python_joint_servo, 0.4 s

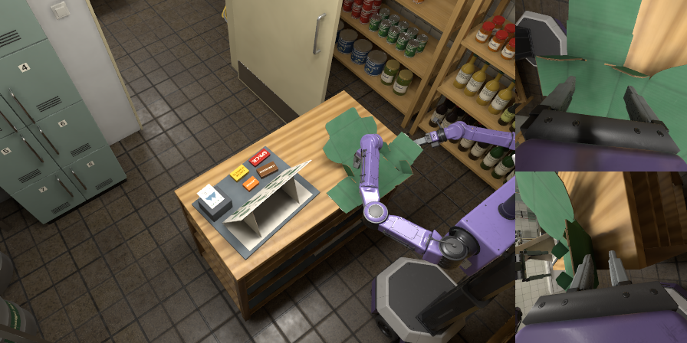R joints 41 69 124 104 93 38 17, 564 -225 930, 50 64 -58, 0 -67 -74, 30. L joints 83 25 100 72 45 117 98, 590 116 980, -3 -3 -100, 100 1 -3, 89. Torso joints 779. Base. Camera 43 1091 2583, 44 -30 -85, -58 -81 -2
right.servo_j([0.713, 1.204, 2.164, 1.823, 1.617, 0.668, 0.292])
right.gripper.move(0.030)
left.servo_j([1.442, 0.436, 1.753, 1.257, 0.779, 2.035, 1.711])
left.gripper.move(0.089)
torso.move(0.779)
base.move(0.000, 0.000, 0.000)

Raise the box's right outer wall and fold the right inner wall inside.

left.servo_j([1.441, 0.417, 1.706, 1.130, 0.802, 2.051, 1.608])
left.gripper.move(0.094)
